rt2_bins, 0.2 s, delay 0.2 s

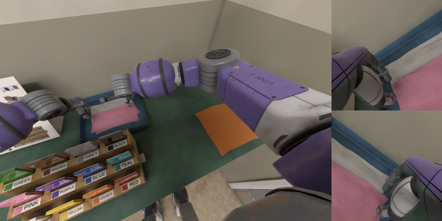R 551 76 88, 0 0 -100, 99 15 0, 30, tips 15 24 124, 21 69 125, 4 69 125, -13 69 122. L 528 277 88, -1 -1 -100, -98 -18 1, 25, tips 15 -28 124, 21 -67 125, 4 -68 125, -12 -68 122. Base. Head -15 55. Camera 141 -18 541, 56 -15 -82, -26 -97 0

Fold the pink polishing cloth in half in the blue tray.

0 116 126 113 128 128 128 176 128 128 128 128 128 128 128 128 128 128 128 128 120 130 113 127 130 134 186 128 128 128 127 128 128 128 128 128 128 128 128 128 128 128 128 128
